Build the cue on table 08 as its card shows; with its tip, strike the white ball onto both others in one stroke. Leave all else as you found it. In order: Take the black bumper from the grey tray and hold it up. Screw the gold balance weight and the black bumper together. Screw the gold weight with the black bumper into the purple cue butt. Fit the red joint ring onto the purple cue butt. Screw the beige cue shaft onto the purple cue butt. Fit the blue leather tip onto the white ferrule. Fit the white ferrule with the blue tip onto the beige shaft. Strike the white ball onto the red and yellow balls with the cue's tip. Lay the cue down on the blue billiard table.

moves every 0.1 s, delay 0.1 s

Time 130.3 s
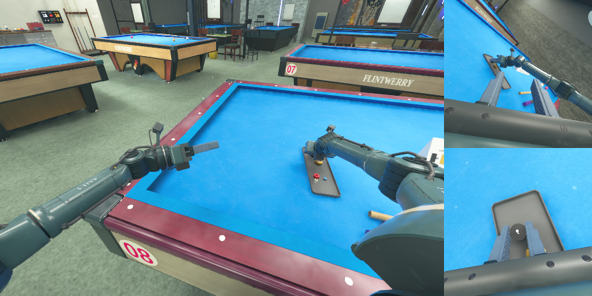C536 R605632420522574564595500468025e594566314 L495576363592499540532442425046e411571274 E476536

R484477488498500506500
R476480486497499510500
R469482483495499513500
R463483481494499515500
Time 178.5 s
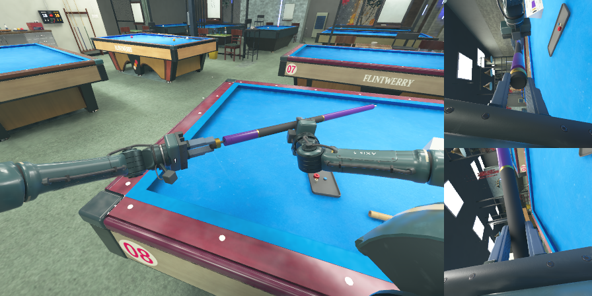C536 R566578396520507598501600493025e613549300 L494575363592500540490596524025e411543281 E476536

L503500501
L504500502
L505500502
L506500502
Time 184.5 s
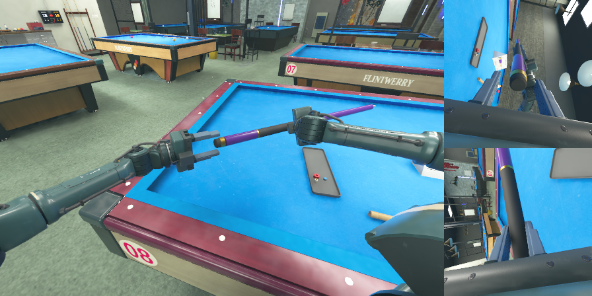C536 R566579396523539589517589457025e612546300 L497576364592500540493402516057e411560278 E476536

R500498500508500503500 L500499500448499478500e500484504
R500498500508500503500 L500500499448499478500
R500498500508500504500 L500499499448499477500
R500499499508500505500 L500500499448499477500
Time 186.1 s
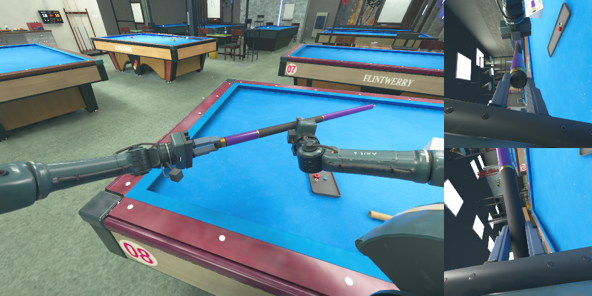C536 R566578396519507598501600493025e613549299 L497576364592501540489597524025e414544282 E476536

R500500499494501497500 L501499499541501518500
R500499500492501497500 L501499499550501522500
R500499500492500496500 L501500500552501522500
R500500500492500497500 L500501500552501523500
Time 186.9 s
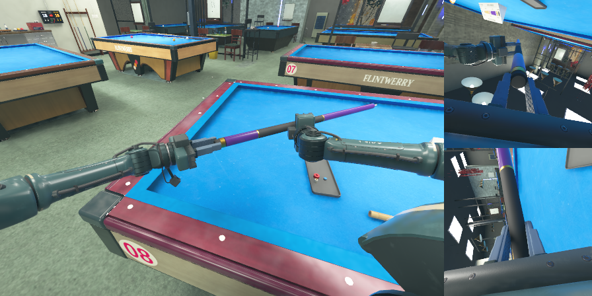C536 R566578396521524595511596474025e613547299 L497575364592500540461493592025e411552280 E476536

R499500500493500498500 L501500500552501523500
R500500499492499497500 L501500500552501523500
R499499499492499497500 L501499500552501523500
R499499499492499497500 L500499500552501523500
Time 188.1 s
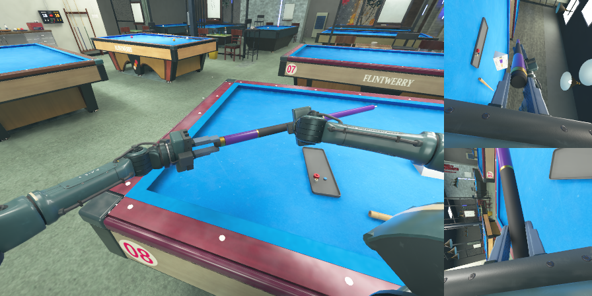C536 R566579396524542588518587454025e612546301 L497575364592500539502400496025e411562278 E476536

R500500499494499497500 L501499500542501519500
R499500499492499496500 L501499500551501523500
R499499499492499496500 L500499500552501522500
R499499499493499496500 L501499500553501522500
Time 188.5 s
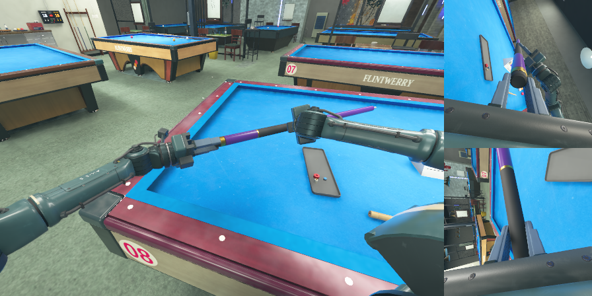C536 R566579396525548584520582447025e611546302 L497575364592501539523416450025e411564277 E476536

R499500499493499496500e497496505 L501500500552501523500
R500500499492499496500 L501499500552501523500
R500499499492499495500 L501499500553501523500
R500500499492499495500 L501499499552501523500e504510497
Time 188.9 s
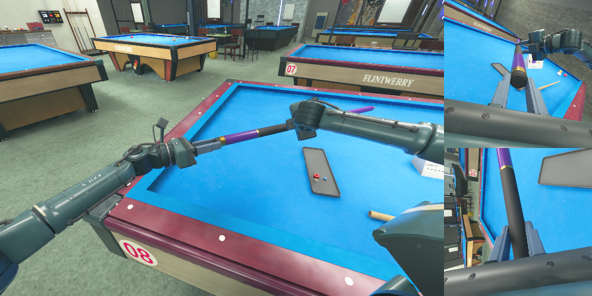C536 R566579396527556579525575438025e610545304 L497575364592501540540484410025e413570275 E476536

R499499499493500496500 L501499499552501522500
R500499499493500496500 L501499500552501522500
R500500499493500495500 L501499500552502523500
R500499499493500496500 L501499500552501523500
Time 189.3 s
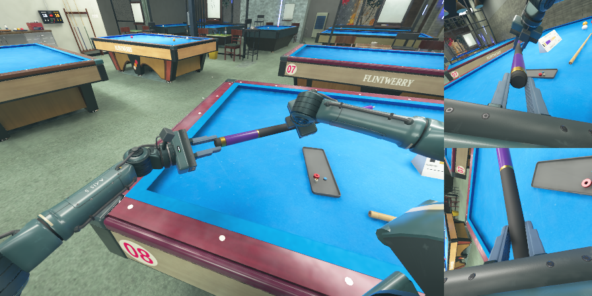C536 R566580396529563572530565430025e608545307 L497576364591501541531563429025e415576274 E476536

R500499499493500496500 L501499499549501521532
L501500499531501513500
R499499500499501499500 L500500500512501505500
hold
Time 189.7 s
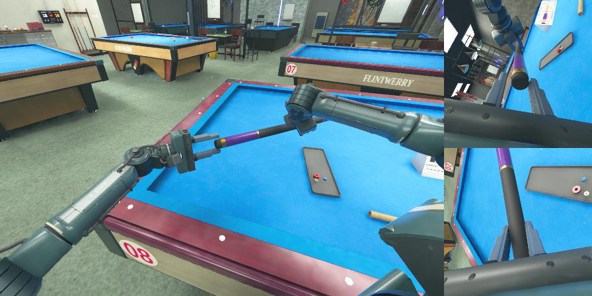C536 R566580396533568566533557425025e605545309 L497575364591500541507598483041e418580273 E476536

R500498500500500501500
hold
L500500500496500498500
R500499499503500502500 L500500500478499491500e494493502
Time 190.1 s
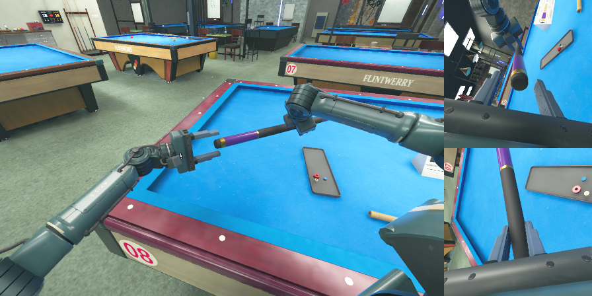C536 R566580396533568566533557425025e605545309 L497575364592500540506599484057e419580273 E476536

R500499500506500503500 L500500500460499482500
R500498500508500504500 L499500499450499478500
R499498500508500504500 L499500499448499477500
R499498499508500504500 L500499500448499477500
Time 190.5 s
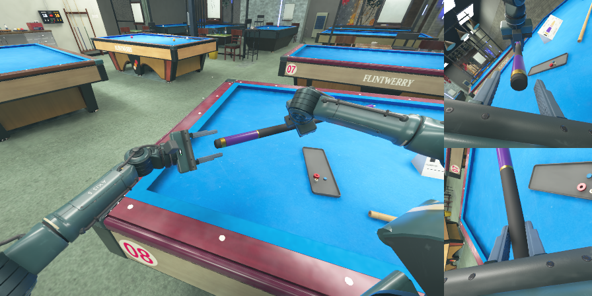C536 R566580396531564570531563429025e607545308 L497576364592501540526576440057e416577274 E476536

R499499499508500504500 L501500500448499477500e494486504
R500499500508500504500 L500500500448499477500
R500498500508500504500 L499500500448499477500
R499498500507500504500 L499500500448499477500
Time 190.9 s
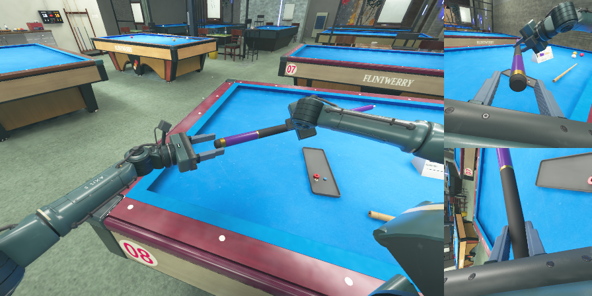C536 R566580396527556578527574438025e610545304 L497576364592501540540492409057e413570276 E476536

R500499500507500504500 L500499499448499477500
R500498500508500504500 L500500499448499477500
R500498499508500504500 L500500499448500477500e497485505
R499498499508500504500 L500500500448499477500
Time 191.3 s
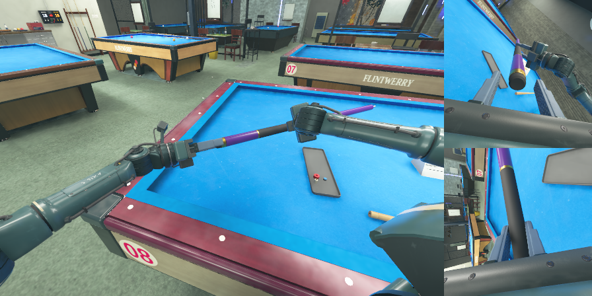C536 R566579396525549583523581446025e611546302 L497576364592501540528428437057e412567276 E476536

R500499500508500504500 L500499500448499477500
R500499500508500504500 L500499500449499477500
R500498500508500504500 L500500500449499478500
R499498500508500504500 L500500500448500478500
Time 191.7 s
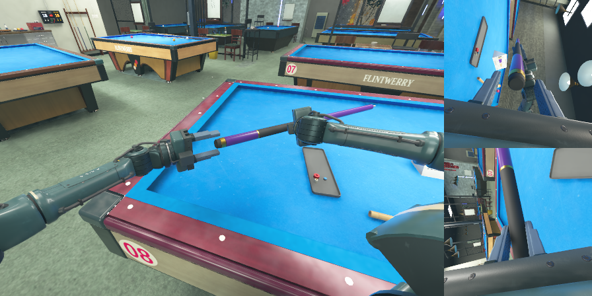C536 R566579396523540589518588456025e612546300 L498575364592500539497400507057e411561278 E476536

R500498500508500504500 L500499499448500477500
R500498500508501504500 L500499500448499477500e501485504
R500499499508501504500 L500500499448499477500
R499499499508500504500 L500499500449499477500
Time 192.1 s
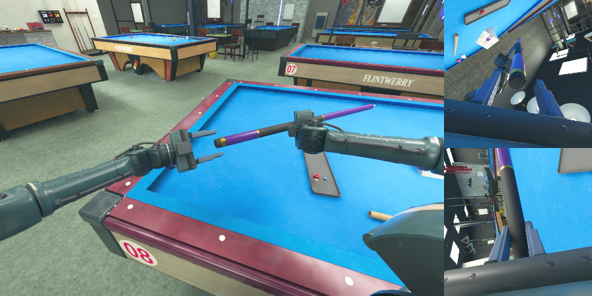C536 R566579396521530593513593466025e613546300 L498575364592500539469438572057e411555280 E476536

R500499499507499503500 L500500500449499477500
R500498500508500504500 L500500500448499477500
R500498500508501504500 L500500500448500477500
R500498500508501504500 L500500499448500477500e504485503
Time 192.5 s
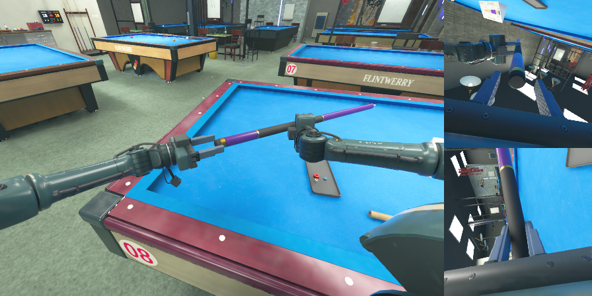C536 R566578396520520596509597478025e613547299 L498575364592499540461517590057e412551281 E476536

R500498500508500504500 L500500500448499478460
R500499499508500504500 L500500500448499478460
R500499499507500503500 L500500499452499478460
R500498500504500502500 L499499500470499486460
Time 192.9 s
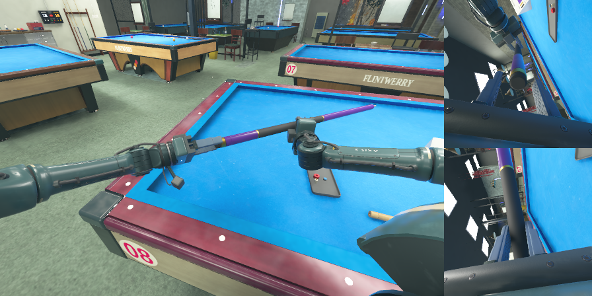C536 R566578396520510598503599489025e613548300 L498576364592501540478584549047e414545282 E476536

L500500500489500495462
R500499500
L501500499503500501500
R500499500497500499500 L501499499521501509500
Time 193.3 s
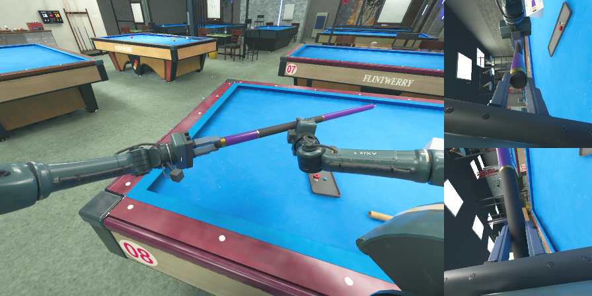C536 R566578396519507598502600493025e613549300 L498576364592500540489596524026e414544282 E476536

R500499500494500498500 L500499499541501518500e497506498
R499499500493500497500 L500499499551501522500
R499500499492500497500 L500500499552501523500
R500500499492500497500 L500500500552502523500
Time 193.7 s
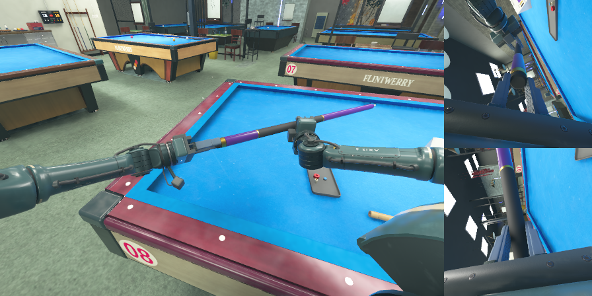C536 R566578396519513597505599486025e613548299 L498575364591500540471570566025e413547282 E476536

R500499499492500497500 L501500499552501523500
R500500500492500497500 L501500499552501523500
R499499500492500497500 L500500500552501523500e500508499
R499500500492500497500 L500500500552501523500
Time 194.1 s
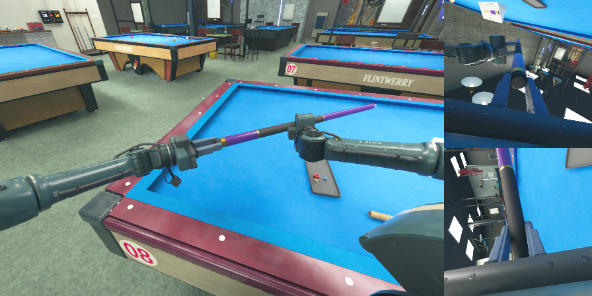C536 R566579396521524595510596474025e613547299 L498575364592499540460493592025e412552280 E476536

R499500499493499497500 L500500500552501524500
R499499499493499497500 L500500499552501523500
R499499499492499497500 L500500500552501523500
R500500499492499497500 L500500500552501523500
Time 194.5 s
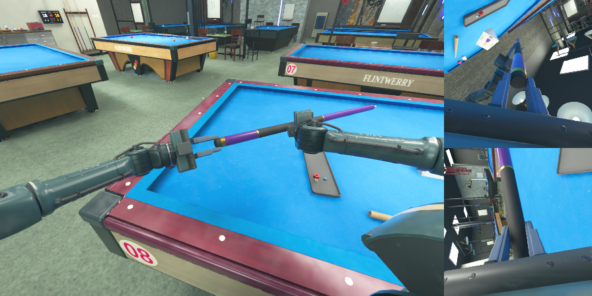C536 R566579396522533592515592463025e613546300 L498575364592500539476422557025e411557279 E476536

R500500499493499497500 L500499500551501523500
R499499499493499497500 L500499500552500523500
R499499499492498496500 L500500500552500523500
R500499499492499496500 L500500500552501523500
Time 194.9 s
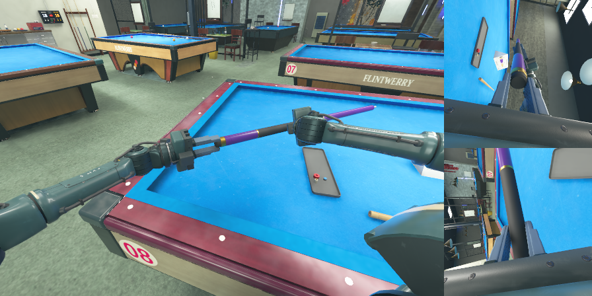C536 R566579396524543587519586453025e612546301 L498575364592501539507401485025e411562278 E476536

R500500499492499496500 L500499501552501523500e503510498
R500500499493499496500 L501499500552501522500
R499499499493499496500 L501499500552501522500
R499500499493499496500 L500499500552501522500
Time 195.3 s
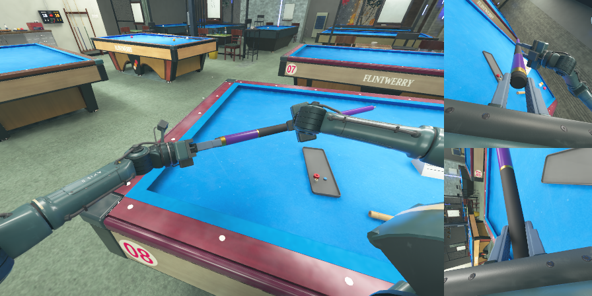C536 R566579396526552582523579443025e610546303 L498575364592501539534446423025e412567276 E476536

R499500499493499496500 L501499500552501522500
R500500499492499496500 L501499500552501522500e505511497
R500499499492499495500e495495507 L501499500553501522500
R499499499493499496500 L501499500553501522500
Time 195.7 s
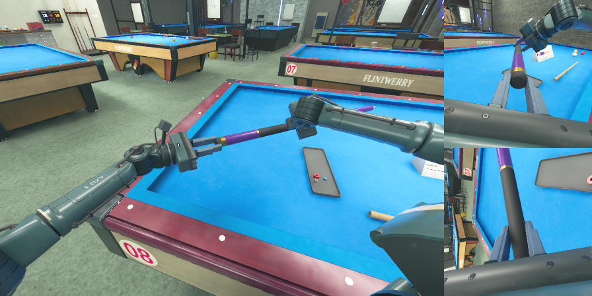C536 R566579396528560575527570434025e609546305 L497576365592502540538525411025e414572275 E476536

R499499499493499496500 L501498499553501522500
R500500499492499496500 L501499499552501522500
R500500499492500496500 L501499500549501521500
L501500500533501514500
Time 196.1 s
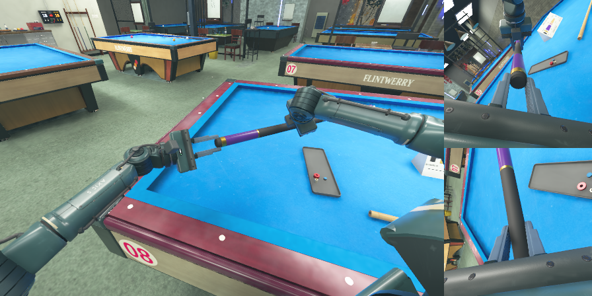C536 R566579396531566569531561428025e606544308 L497575365591501541518588457026e417577274 E476536

hold
L501499499
hold
L501499499504500501536
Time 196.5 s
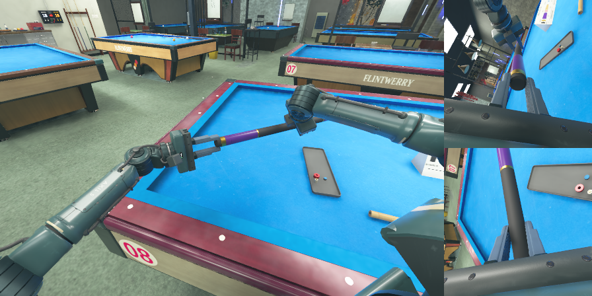C536 R566579396532566568532560426025e606544309 L497575365591501541508598481025e418579273 E476536

hold
hold
hold
hold
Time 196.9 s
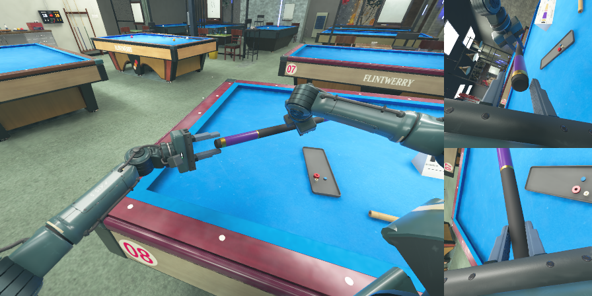C536 R566580396533568566533557425025e605544309 L498575364591500541507598484046e419579273 E476536

hold
L497500499
L488500495
L476500489499500500500
